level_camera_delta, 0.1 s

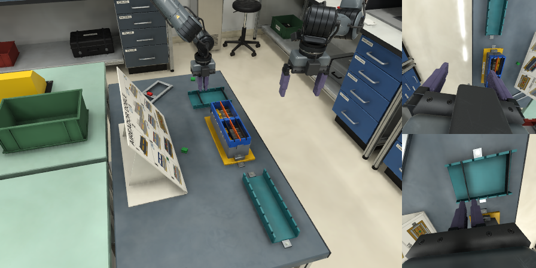R 15 684 1055, 0 100 0, 97 0 25, 14. L 301 477 721, 0 100 0, -100 0 -5, 94. Base. Camera 1631, 1 67 74, 100 -1 0

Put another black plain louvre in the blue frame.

R491530528500500500500 L500500500500500500500 B500500500
